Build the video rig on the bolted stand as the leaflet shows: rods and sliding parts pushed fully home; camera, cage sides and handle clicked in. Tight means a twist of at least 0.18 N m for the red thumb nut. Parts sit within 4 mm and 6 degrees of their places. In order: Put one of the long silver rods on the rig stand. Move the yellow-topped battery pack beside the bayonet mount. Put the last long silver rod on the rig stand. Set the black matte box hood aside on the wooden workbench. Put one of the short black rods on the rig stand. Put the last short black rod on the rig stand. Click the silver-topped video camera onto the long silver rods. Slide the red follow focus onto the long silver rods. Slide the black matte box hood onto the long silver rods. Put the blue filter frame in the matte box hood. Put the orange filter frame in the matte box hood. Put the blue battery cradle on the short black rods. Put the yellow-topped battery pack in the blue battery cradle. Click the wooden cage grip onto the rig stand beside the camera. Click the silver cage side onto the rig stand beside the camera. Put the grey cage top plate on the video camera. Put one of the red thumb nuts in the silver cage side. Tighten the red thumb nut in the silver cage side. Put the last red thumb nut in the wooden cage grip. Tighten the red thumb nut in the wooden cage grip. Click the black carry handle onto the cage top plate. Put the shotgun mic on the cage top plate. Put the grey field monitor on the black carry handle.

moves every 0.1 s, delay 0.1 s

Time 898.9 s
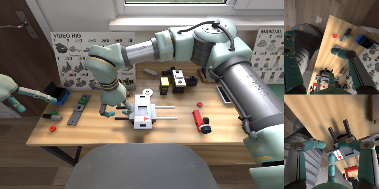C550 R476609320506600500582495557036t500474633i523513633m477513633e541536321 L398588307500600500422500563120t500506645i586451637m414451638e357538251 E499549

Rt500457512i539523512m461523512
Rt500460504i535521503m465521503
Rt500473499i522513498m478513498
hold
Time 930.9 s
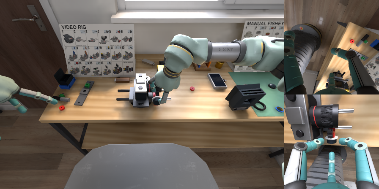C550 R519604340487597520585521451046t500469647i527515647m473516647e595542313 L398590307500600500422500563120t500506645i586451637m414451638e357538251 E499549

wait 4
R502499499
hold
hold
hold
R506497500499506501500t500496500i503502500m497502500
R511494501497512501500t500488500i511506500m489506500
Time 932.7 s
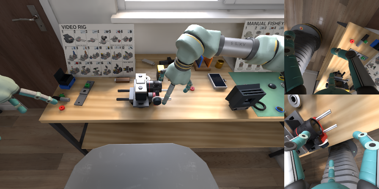C550 R530602343491599514552516416122t500430646i560535647m440534647e601543309 L398590307500600500422500563120t500506645i586451637m414451638e357538251 E499549

R522506505495526501500
R526509506494531500500
R526515506493535500500
R523520505493536500500
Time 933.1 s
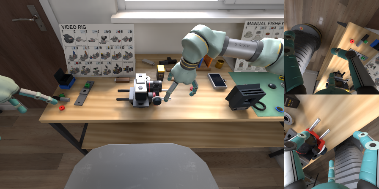C550 R538604345494599510524511404123t500430646i560535646m439534646e604545307 L398590307500600500422500563120t500506645i586451637m414451638e357538251 E499549

R517522504495533499500
R513521503496529499500
R511519502497525499500
R510517502497522499500
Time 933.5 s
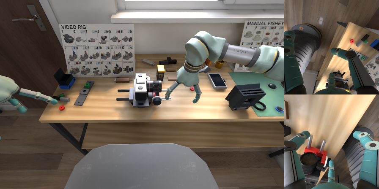C550 R544611346497600504483504402123t500430646i560535646m439534646e606551306 L398590307500600500422500563120t500506645i586451637m414451638e356538251 E499549

R510517502497522499500
R509516502497521499500
R506511501498515499500
hold
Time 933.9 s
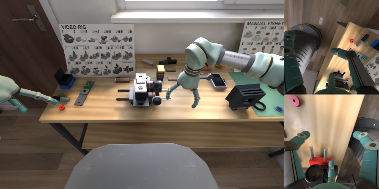C550 R548618347499600501457500410123t500430646i560535646m439534646e606555306 L398590307500600500422500563120t500506645i586451637m414451638e356538251 E499549

R501500499
hold
hold
R493507499
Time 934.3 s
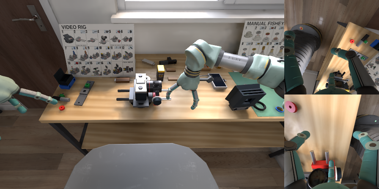C550 R548619348500600500451500413123t500430646i560535646m439534646e605556306 L398590307500600500422500563120t500506645i586451637m414451638e357538251 E499549

R485515499
R477519498
R476517499
R481510499
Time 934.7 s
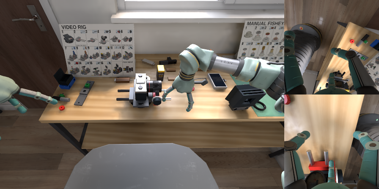C550 R543624347500600500451500413123t500430646i560535646m439534646e602559308 L398590307500600500422500563120t500506645i586451637m414451638e356538251 E499549

R488504499
R492500499m500501500
R492499498
hold
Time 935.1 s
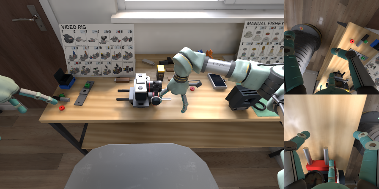C550 R538627347500600500451500413121t500430646i560535646m443533647e598561310 L398590307500600500422500563120t500506645i586451637m414451638e356538251 E499549

R495499499m495503499
Rm492504498
Rm490505497
Rm489505497
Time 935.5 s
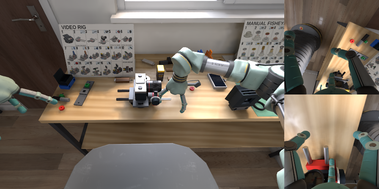C550 R537626348499600500451500413119t500430646i560535646m446532648e597561310 L398590307500600500422500563120t500506645i586451637m414451638e356538251 E499549

Rm487506497
Rm486507496
R498499498m485507496
R504499498m485507495
R512498499m484508495
R519490499500500500500m485507495
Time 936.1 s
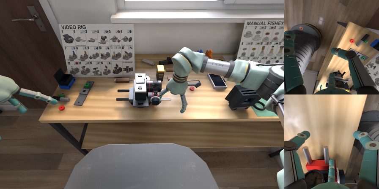C550 R538627347499600500451500413121t500430646i560535646m443533648e597562310 L398590307500600500422500563120t500506645i586451637m414451638e356538251 E499549

R524481499
R526473499m498501499
R526472499m507497502
R518479499m510496503
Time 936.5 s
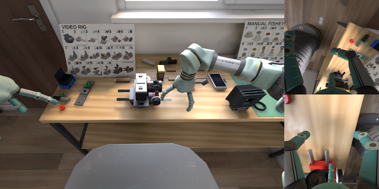C550 R545622347499600500451500413131t500430646i560535646m429540643e604558307 L398590307500600500422500563120t500506645i586451637m414451638e357538251 E499549

Rm508496503
hold
Rm502499501
hold
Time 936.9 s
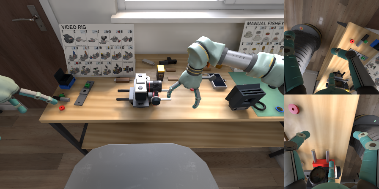C550 R549617347499600500451500413124t500430646i560535646m438536647e607555305 L398590307500600500422500563120t500506645i586451637m414451638e356538251 E499549

hold
R501499499
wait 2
R512493499503497500500t500491500i508504500m493504500
R525486498506494500500t500490500i509505500m492505500
R540478497510491500500
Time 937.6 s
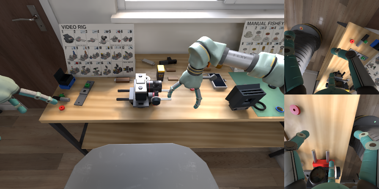C550 R551616347499600502453501412134t500425647i564537646m435538647e607554305 L398590307500600500422500563120t500506645i586451637m414451638e357538251 E499549

R549474496512488500500m498501500
R556472496513487500500
R558474496513486499500
R560476496513486499500
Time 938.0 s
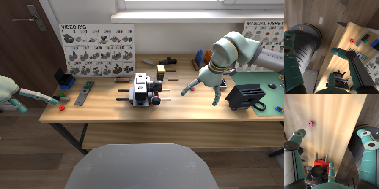C550 R568607347498599516466514407142t500420646i569540646m431540647e620550293 L398590307500600500422500563120t500506645i586451637m414451638e356538251 E499549

R560478496514486498500
R561479496514487497500
R560479496514487497500
R561480496514487496500
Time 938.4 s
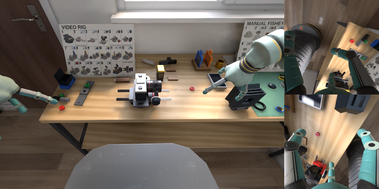C550 R589600347497595532482531406142t500420646i569540646m431540647e634547275 L398590307500600500422500563120t500506645i586451637m414451638e356538251 E499549

R561482496514488496500
R561485496514488495500
R560487496514488495500
R554490496512490495500
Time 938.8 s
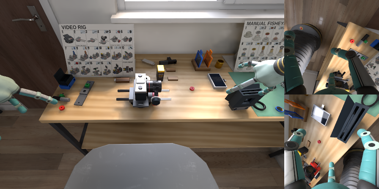C550 R610594346495588547498547412142t500420646i569540646m431540647e641547257 L398590308500600500422500563120t500506645i586451637m414451638e356538251 E499549

R543493496510492496500
R526495498506495497500
R512497499
hold
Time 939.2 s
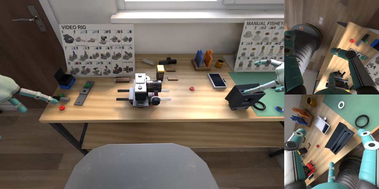C549 R624592346494583555508556417142t500420646i569540646m431540647e643547245 L398590308500600500422500563120t500506645i586451637m414451638e356538251 E499549

hold
hold
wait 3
R498498499
hold
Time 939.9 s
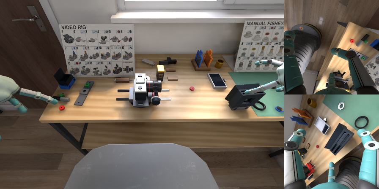C550 R625592346494583555509556417142t500420646i569540646m431540647e644547244 L398590308500600500422500563120t500506645i586451637m414451638e356538251 E499549

hold
hold
R498509503
R496520506
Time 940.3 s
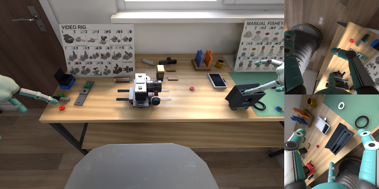C550 R624591346494583555509556417142t500420646i569540646m431540647e644547244 L398590308500600500422500563120t500506645i586451637m414451638e356538251 E499549

R496528508
R497528508501499500500
R498525507
R498521506
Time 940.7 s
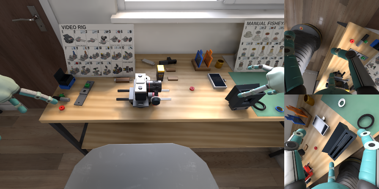C550 R623601349494583556509556418142t500420646i569540646m431540647e643549247 L398590308500600500422500563120t500506645i586451637m414451638e356538251 E499549

R499513503
R500506501
hold
hold
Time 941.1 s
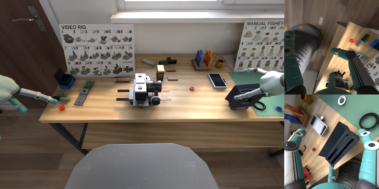C550 R623606350494583556509556418142t500420646i569540646m431540647e643550249 L398590308500600500422500563120t500506645i586451637m414451638e356538251 E499549

hold
Rt500510500i492495500m507496500
Rt500513500i489494500m510494500
Rt500512500i490494500m510494500
Rt500507500i502501500m509495500
Rt500505500m498502500
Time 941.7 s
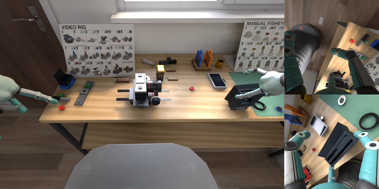C550 R623606350494583556509556418123t500432647i561535646m438535647e643550249 L398590308500600500422500563120t500506645i586451637m414451638e356538251 E499549

Rt500504500
Rt500505500
Rt500501501i494497502m506497501
Rt500511501i474485503m526485502
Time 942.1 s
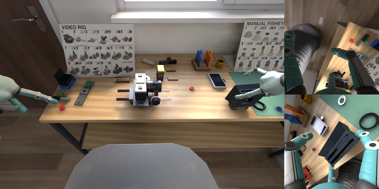C550 R623606350494583556509556418124t500438647i565537646m437536647e643550249 L398590308500600500422500563120t500506645i586451637m414451638e356538251 E499549

Rt500498500i497499500m505497500
Rt500501500m501501500
Rt500508500i476490502m524490501
Rt500529497i452474496m547475494
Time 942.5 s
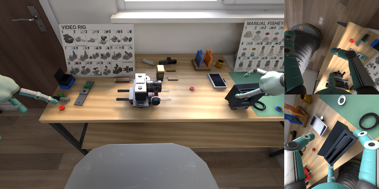C550 R623606350494583556509556418117t500441647i563534647m440532647e643550249 L398590308500600500422500563120t500506645i586451637m414451638e356538251 E499549

Rt500539491i438466486m560467483
Rt500529492
Rt500513496m559481483
Rt500507498i446484490m552486489
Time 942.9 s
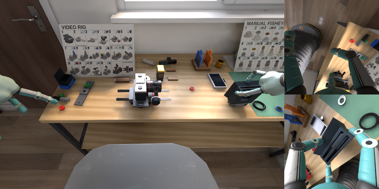C550 R623606350494583556509556418089t500467645i561520648m442518647e643550249 L398590308500600500422500563120t500506645i586451637m414451638e356538251 E499549

Rt500500501i455490495m544492494
Rt500493501i465496499m534498498
Rt500485502i475502501m525504500
Rt500479502i486507502m514509502
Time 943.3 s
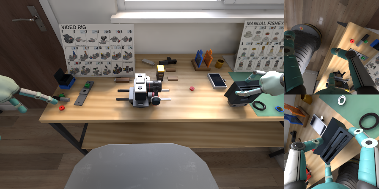C550 R623606350494583556509556418090t500466646i561520648m442517647e643550249 L398590308500600500422500563120t500506645i586451637m414451638e356538251 E499549

Rt500480501i491509501m508510501
Rt500489499i489501498m507502499
R499492499i486499498m510501498
R499482499i484498497m513500498
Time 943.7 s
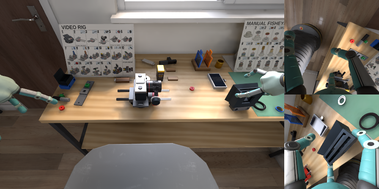C550 R623606350494583556509556418112t500442647i562530647m440529647e643550249 L398590308500600500422500563120t500506645i586451637m414451638e356538251 E499549

R499472499i483498499m515499500
R500467499i481498499m518498500
R500471499i480498500m520498500
R500482499i478498501m523497501
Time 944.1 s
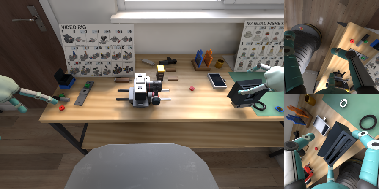C550 R623599350494583556509556418112t500442646i559530644m439530645e643549249 L398590308500600500422500563120t500506645i586451637m414451638e356538251 E499549

Ri476497501m525497501
Ri474497501m527496501
Ri472496501m529496501
Ri470495501m531495501
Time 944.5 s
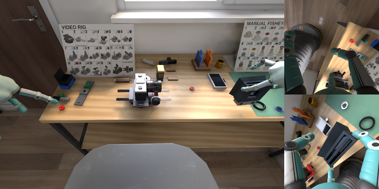C550 R623595350494583556509556418113t500442646i559532644m439532644e643548249 L398590308500600500422500563120t500506645i586451637m414451638e356538251 E499549

Ri469494501m533494501
Ri467493500m534494500
Ri465493500m536493499
Ri463492499m538493499
Rt500498500i467493500m533494500
Rt500520500i484495502m516496502
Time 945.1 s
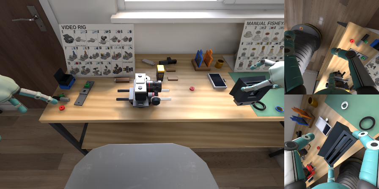C550 R623595350494583556509556418113t500442646i560532645m440531645e643548249 L398590308500600500422500563120t500506645i586451637m414451638e356538251 E499549

Rt500528502
Rt500527501i484495502m516496502
Rt500521499i484496502m516496502
Ri485497502
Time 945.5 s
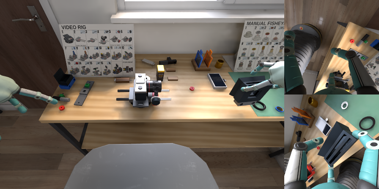C550 R623595350494583556509556418095t500469648i560531645m440532645e643548249 L398590308500600500422500563120t500506645i586451637m414451638e356538251 E499549

Rm515496502
hold
hold
hold
R484499501497510501500
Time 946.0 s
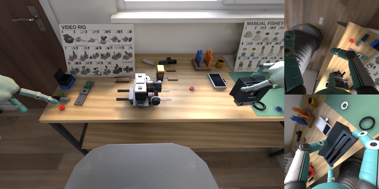C550 R623595350494583556509556418089t500479647i561531646m440531646e643548249 L398590308500600500422500563120t500506645i586451637m414451638e356538251 E499549

R468500503494520501500e493497530 Le501500502
R449501506492531501500
R441501508492538500500
R435501509493542500500
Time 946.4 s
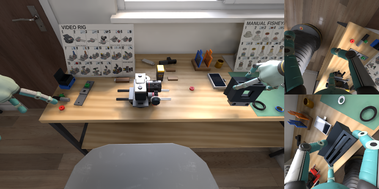C549 R614596351503586551492551415089t500479647i561531646m440531646e641548257 L398590308500600500422500563120t500506645i586451637m414451638e356538251 E499549

R434502509495543499500
R434502508497543497500
R434503508499543496500e435479582
R435503508501543494500e424471577
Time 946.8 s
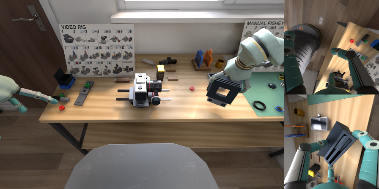C550 R592597354527589537451546426089t500479647i561531646m440531646e628545284 L398590307500600500422500563120t500506645i586451637m414451638e356538251 E499549

R435503508503543493500e415467569
R436503508505542491500e405471561
R437503508506541490500e401477550
R440502507507537489500e401485539
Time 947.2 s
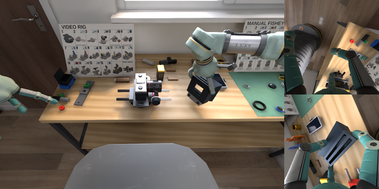C550 R570599357549585519425553460089t500479647i561531646m440531646e600535309 L398590307500600500422500563120t500506645i586451637m414451638e356538251 E499549

R445502506508532490500e409495528
R455501503506521493500
R466500501503511496500
R480499499
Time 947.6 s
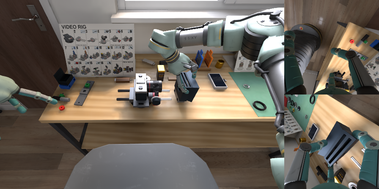C550 R551600359564577503424564496089t500479647i560531646m440531646e569531320 L398590307500600500422500563120t500506645i586451637m414451638e357538250 E499549

hold
hold
R501499499
hold
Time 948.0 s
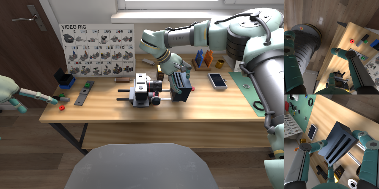C550 R546600359565576501424565499089t500479647i561531646m440531646e563532321 L398590307500600500422500563120t500506645i586451637m414451638e357538251 E499549

hold
hold
hold
hold
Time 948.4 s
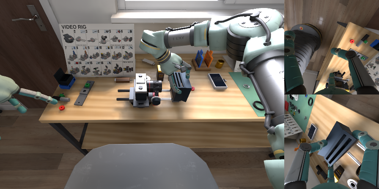C550 R546600359565576501424565499089t500479647i561531646m440531646e563532321 L398590307500600500422500563120t500506645i586451637m414451638e357538251 E499549

R502498499
R503498499
hold
hold
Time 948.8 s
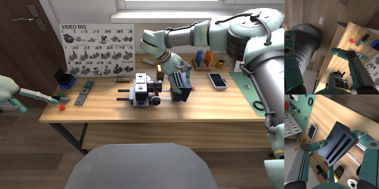C550 R546600359565576501424565499089t500479647i561531646m440531646e563532321 L398590307500600500422500563120t500506645i586451637m414451638e357538251 E499549

hold
R500498498501500501500
R498498497
R496498497
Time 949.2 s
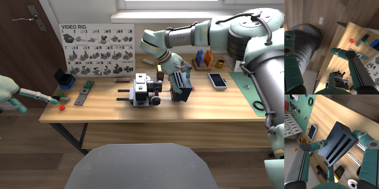C550 R547600359565576502424565499089t500479647i561531646m440531646e564532321 L398590307500600500422500563120t500506645i586451637m414451638e357538251 E499549

R495498498
R496499498
R498500499
R499501499
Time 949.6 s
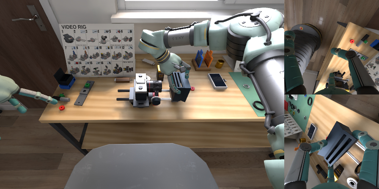C550 R545600359565576502424565499089t500479647i560531646m440531646e563532321 L398590307500600500422500563120t500506645i586451637m414451638e357538251 E499549

R500501499
R500501499
R501501499
R500500499
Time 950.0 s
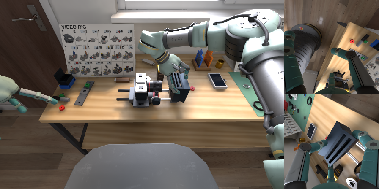C550 R544601359565576502424565499089t500479647i561531646m440531646e562532321 L398590307500600500422500563120t500506645i586451637m414451638e357538251 E499549

R500500498
R499499498
R499498498
R498497499
